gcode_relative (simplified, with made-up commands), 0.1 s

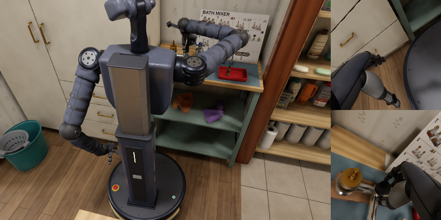R 564 -163 970, 0 1 -100, 94 -33 0, 25, tips 15 19 124, 15 74 125, 7 43 75, -10 40 66, -22 39 59. L 68 242 408, 0 0 -100, -100 0 0, 96, tips 15 12 123, 21 -106 124, 4 -106 125, -13 -107 122, -28 -104 102. Base. Camera -770 -228 1673, 72 10 -68, 16 -99 1

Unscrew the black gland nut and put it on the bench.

T1 G91 G1 X0.5 Y0.1 Z0.2 A-0.2 B-0.3 C-8.3 S19.1
T1 M100 (thumb) 0.0 2.0 0.0
T1 M100 (index) 0.0 -2.0 0.0
